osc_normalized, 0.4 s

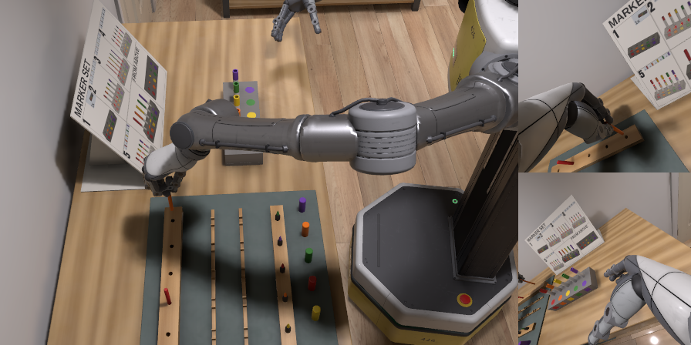R 526 -186 139, -2 90 -43, 91 -16 -38, 104, tips 9 -10 133, 25 112 135, 6 113 135, -11 113 131. L 747 391 153, 0 0 -100, -96 -27 0, 0, tips 17 -42 134, 26 -58 135, 7 -56 135, -11 -44 66. Base. Camera 460 1104 1145, 8 -62 -78, -99 -13 0

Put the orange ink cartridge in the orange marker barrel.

[0.000, 0.000, 0.000, 0.000, 0.000, 0.000, -1.00, 0.000, 0.000, 0.000, 0.000, 0.000, 0.000, 0.000, 0.000, 0.000, 0.000, 0.000, 0.000, -0.165, -0.432, 0.285, -0.001, -0.002, -0.186, 1.00, 0.000, 0.000, 0.000, 0.000, 0.000, 0.000, 0.000, 0.000, 0.000, 0.000, 0.000, 0.000, 0.000, 0.000, 0.000]
